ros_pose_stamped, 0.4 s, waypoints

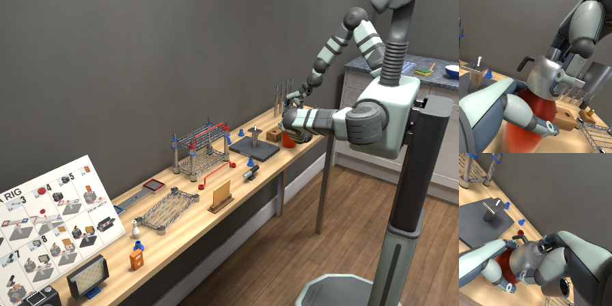R 491 -284 184, 1 0 -100, 98 -19 1, 49, tips 14 6 105, 16 68 105, 2 66 105, -11 60 102. L 492 -295 121, 18 -95 -26, -98 -18 -1, 70, tips 13 4 105, 16 -81 106, 4 -78 107, -10 -80 104. Base. Camera -122 1348 914, 44 -76 -49, -86 -51 1
right_pose: {position: {x: 0.4906, y: -0.2844, z: 0.1845}, orientation: {x: 0.770, y: 0.638, z: 0.002, w: 0.005}}
right_gripper: {position: 0.0486}
right_thumb: {thumb_x: 0.0143, thumb_y: 0.0056, thumb_z: 0.1047}
right_index: {index_x: 0.0164, index_y: 0.0681, index_z: 0.1053}
right_middle: {middle_x: 0.0019, middle_y: 0.0655, middle_z: 0.1051}
right_ring: {ring_x: -0.0107, ring_y: 0.0600, ring_z: 0.1020}
left_pose: {position: {x: 0.4920, y: -0.2946, z: 0.1210}, orientation: {x: 0.607, y: -0.513, z: 0.469, w: 0.385}}
left_gripper: {position: 0.0704}
left_thumb: {thumb_x: 0.0134, thumb_y: 0.0037, thumb_z: 0.1046}
left_index: {index_x: 0.0165, index_y: -0.0810, index_z: 0.1064}
left_middle: {middle_x: 0.0038, middle_y: -0.0775, middle_z: 0.1070}
left_ring: {ring_x: -0.0101, ring_y: -0.0801, ring_z: 0.1043}
base: {forward: 0.0000, left: 0.0000, turn_left: 0.000}

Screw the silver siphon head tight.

right_pose: {position: {x: 0.4900, y: -0.2828, z: 0.1824}, orientation: {x: 0.960, y: 0.281, z: 0.003, w: 0.003}}
right_gripper: {position: 0.0335}
right_thumb: {thumb_x: 0.0207, thumb_y: 0.0478, thumb_z: 0.0927}
right_index: {index_x: 0.0163, index_y: 0.0410, index_z: 0.0984}
right_middle: {middle_x: 0.0042, middle_y: 0.0507, middle_z: 0.1009}
right_ring: {ring_x: -0.0107, ring_y: 0.0595, ring_z: 0.1019}
left_pose: {position: {x: 0.4925, y: -0.2950, z: 0.1183}, orientation: {x: 0.610, y: -0.512, z: 0.468, w: 0.384}}
left_gripper: {position: 0.0558}
left_thumb: {thumb_x: 0.0119, thumb_y: -0.0314, thumb_z: 0.1045}
left_index: {index_x: 0.0154, index_y: -0.0666, index_z: 0.1085}
left_middle: {middle_x: 0.0044, middle_y: -0.0634, middle_z: 0.1050}
left_ring: {ring_x: -0.0096, ring_y: -0.0734, ring_z: 0.1050}
